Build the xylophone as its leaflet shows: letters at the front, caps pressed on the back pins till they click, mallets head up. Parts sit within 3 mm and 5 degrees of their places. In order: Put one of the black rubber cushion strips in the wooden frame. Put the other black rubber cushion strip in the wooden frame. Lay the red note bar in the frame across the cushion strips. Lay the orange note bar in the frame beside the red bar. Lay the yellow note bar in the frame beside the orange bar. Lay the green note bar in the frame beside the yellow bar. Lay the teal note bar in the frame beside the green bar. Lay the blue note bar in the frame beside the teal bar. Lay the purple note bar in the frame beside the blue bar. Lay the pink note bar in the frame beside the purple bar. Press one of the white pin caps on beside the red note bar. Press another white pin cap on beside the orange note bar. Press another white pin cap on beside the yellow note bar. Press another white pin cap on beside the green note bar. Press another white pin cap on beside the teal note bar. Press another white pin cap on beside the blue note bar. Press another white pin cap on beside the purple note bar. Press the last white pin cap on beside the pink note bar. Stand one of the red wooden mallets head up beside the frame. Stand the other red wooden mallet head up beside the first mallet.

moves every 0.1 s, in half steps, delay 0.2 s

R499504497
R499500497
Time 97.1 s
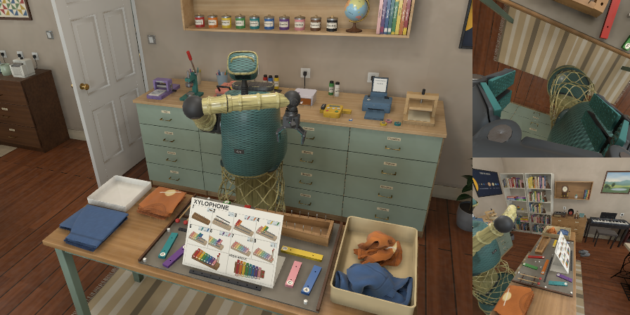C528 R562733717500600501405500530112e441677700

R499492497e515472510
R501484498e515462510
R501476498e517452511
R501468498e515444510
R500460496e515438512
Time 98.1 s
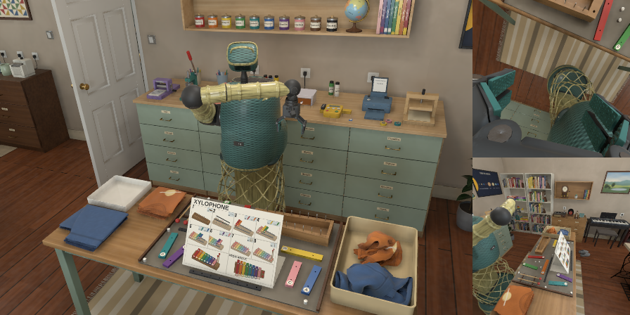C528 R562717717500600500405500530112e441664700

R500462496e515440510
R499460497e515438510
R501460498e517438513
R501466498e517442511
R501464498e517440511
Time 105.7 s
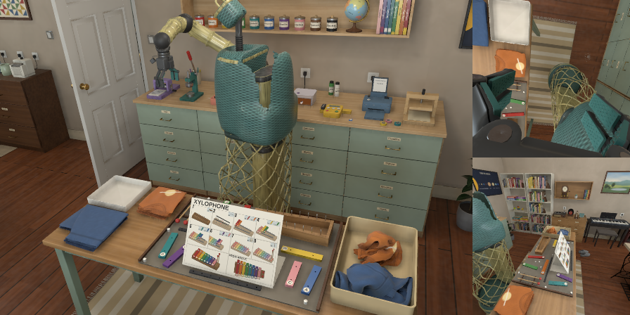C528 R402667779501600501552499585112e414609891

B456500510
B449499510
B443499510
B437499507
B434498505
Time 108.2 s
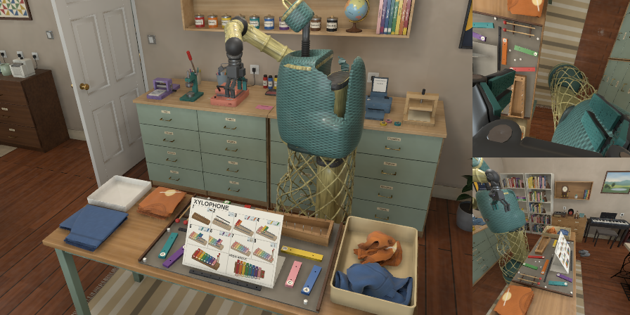C528 R494666721501600500547500588112e500607829

R495500518 B500499545
B500499546
B501499549
B501499553
B500499558
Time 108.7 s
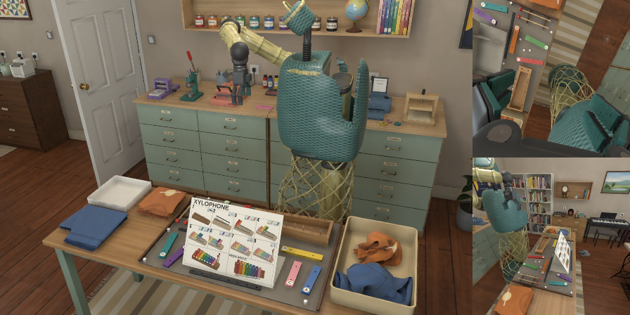C528 R501667702501600501532499595112e490608824

B500499562
B500499566
B500499569
B501499572
B501499576
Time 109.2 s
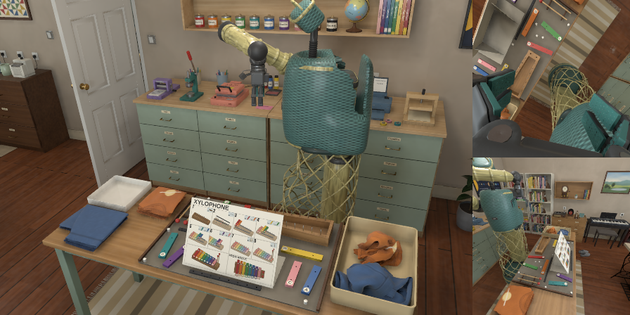C528 R520665686500600500508500600112e477610794

B501499579
R509496505 B501499580
B500499581
B500498582
B501498583
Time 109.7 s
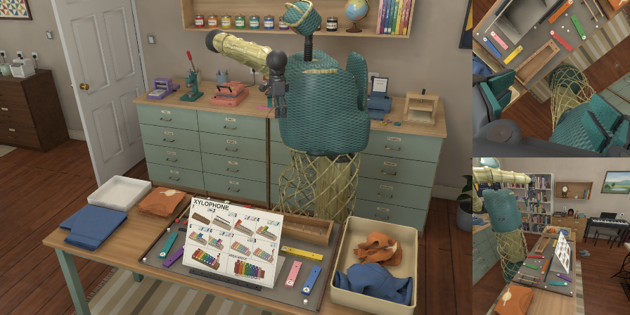C528 R541668657501600502479499598112e471610757

B501498583
B500498585
B501498586
B502498584
B502499586
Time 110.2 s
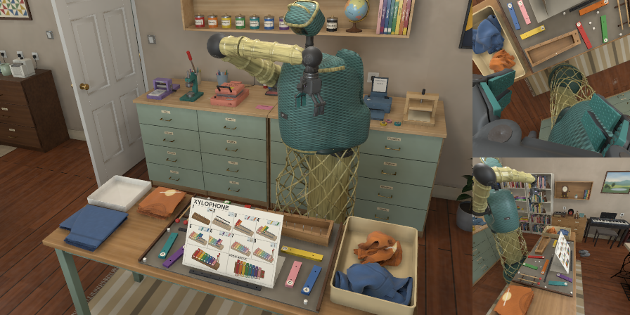C528 R576665653500600500449500586112e476608720

B502499586
B502499583
B502499582
B501499579
B501499576
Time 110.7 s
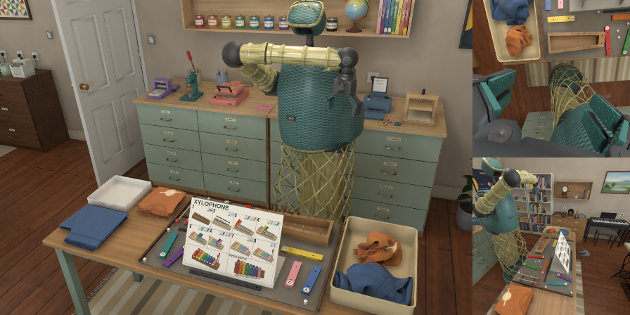C528 R612666648500600501424499565112e497611680

B501499572
B501498569
B501498566
B502498564
B502498561
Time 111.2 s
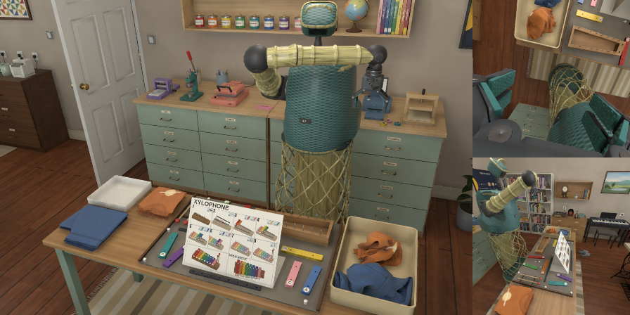C528 R639665658500600500409500542112e514610657

B501498557
B501498553
B501498547
B501498542
R475498497 B501497538
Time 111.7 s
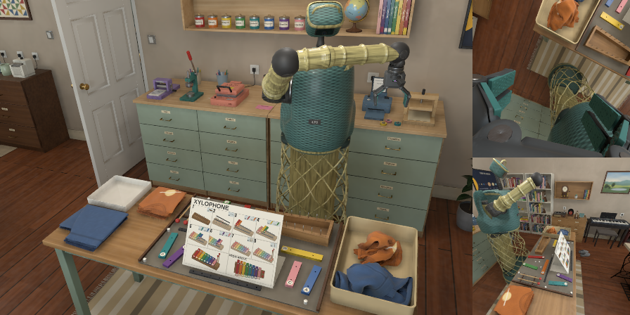C528 R666667667498600501402498521112e542611640

B501497533
B500497529
B500497524
B500497517
R487496495 B500497512
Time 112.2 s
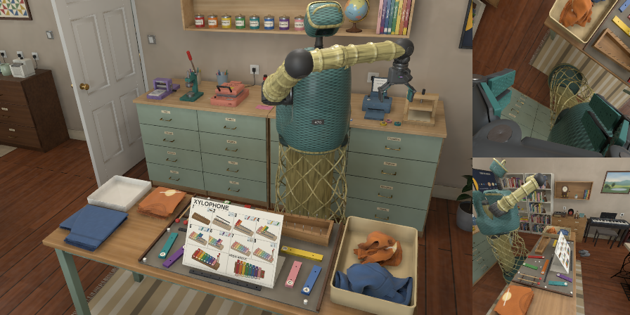C528 R675667677499600501400499508112e558611633

R494500493 B500497506
hold
hold
hold
hold
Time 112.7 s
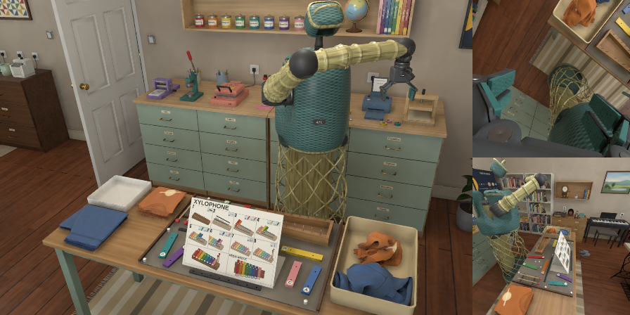C528 R676666679499600500400499505112e562611631

hold
hold
hold
hold
hold
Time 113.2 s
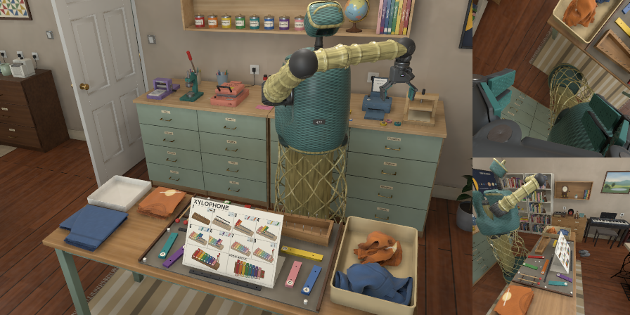C528 R676666679500600500400500505112e562611631

hold
R483508487500502500500 B500500500
R464512478500504500460
R437516463500508500460
R415522453500512500460
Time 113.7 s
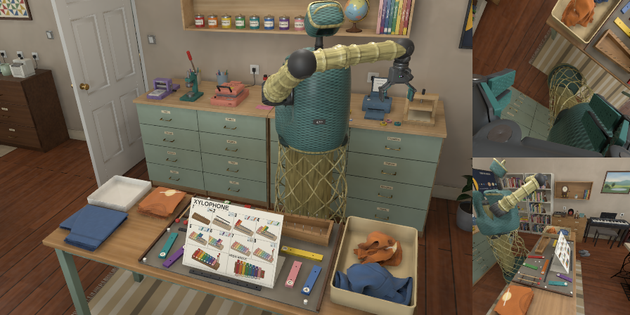C528 R673667677499600500400499506112e561611631

R404530444500516500460
R401536441502518501470
R399538438502520501500
R400540436500520500500
R400538436500522500500
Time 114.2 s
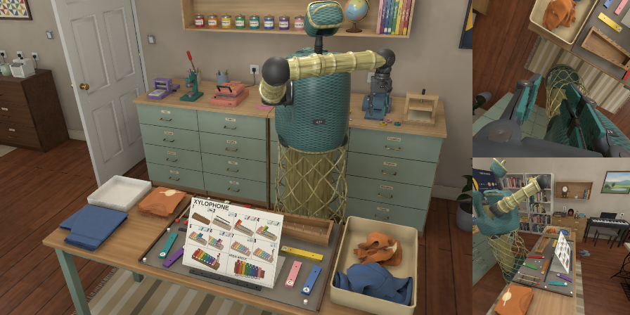C528 R649674665500600501402500519042e536616627

R401536435499524502500
R401534435499524502500
R401536435500526500500
R401534433500528500500
R401532433499528502500e405514537
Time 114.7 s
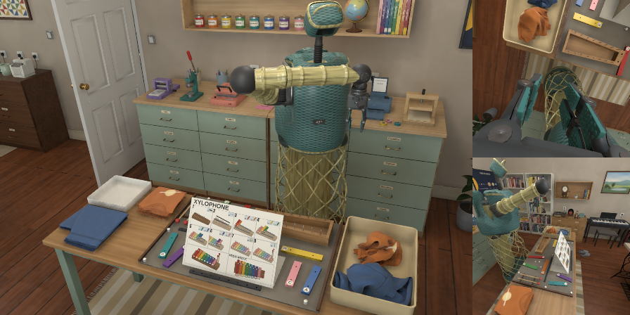C528 R620684648500600501409500541042e504624629

R404532431499528502500
R402534431499528502500
R402534431499528502500
R401534433500530500500
R402534431500532500500e419520555
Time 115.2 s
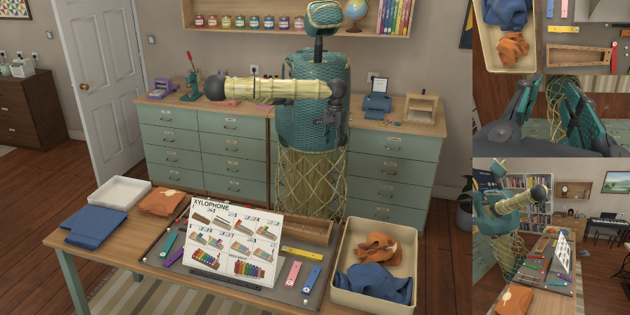C528 R593694630500600501423500564042e475633639

R404534431499530502500e426522553
R403536433499530502500
R403536433499532502500
R403538435499532502500
R403542435497530501500
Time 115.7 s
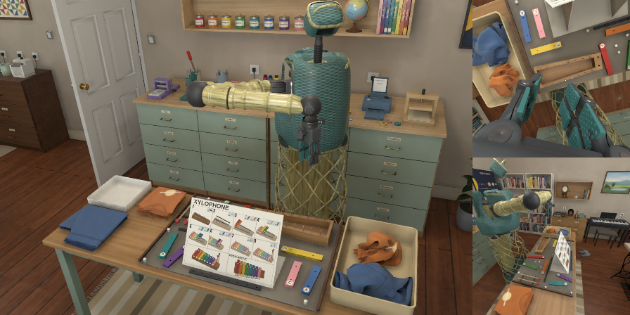C528 R565703613501600501445500583042e455643651

R405544436498530499500e445526556
R403544435500530500500e450526554
R402546437499530502500e455522551
R403550440499530502500
R406552443499530502500
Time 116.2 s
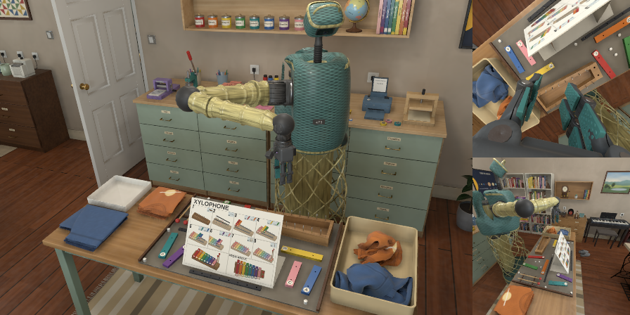C528 R537715597501600501471499596042e442652663

R404556444497528501500
R405560447497526501500
R403562450499526502500e465524547
R406566454500526500500e469528542
R406570454498526499500
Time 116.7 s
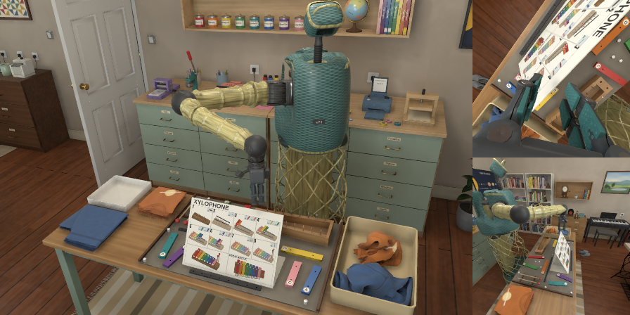C528 R510729583500600501497499600042e435659670

R409574457497524501500
R412576460499522502500
R412580462499520502500
R415582464497518501500
R418588467497518501500
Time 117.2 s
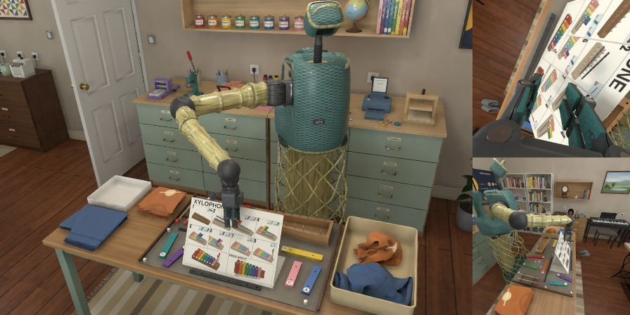C528 R484749573500600501520499598042e432667673

R420592469499516502500
R425596472499512502500e486532520
R431602474
R441602480497502501500
R453598482
